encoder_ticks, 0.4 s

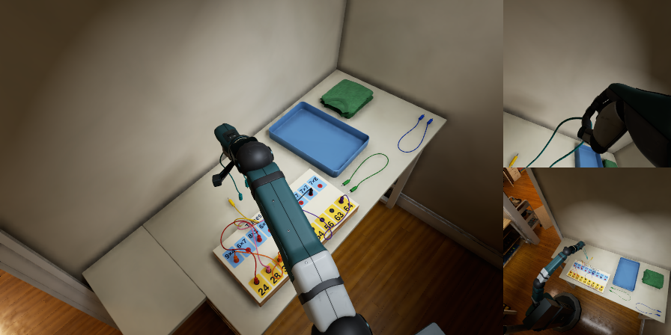R joints 94 24 56 41 -3, 22 -696 431, -6 -37 -93, -2 -93 37, 0, tips 17 39 105, 20 47 107, 6 45 63. Torso joints 486. Base. Camera 185 -127 1098, -23 -57 -79, -88 46 -8
3120,2320,2687,2514,2012,0,17,39,105,20,47,107,6,45,63,486,0,0,2048

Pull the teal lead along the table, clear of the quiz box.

3120,2321,2687,2514,2012,0,21,56,95,24,32,94,6,45,63,486,0,0,2048
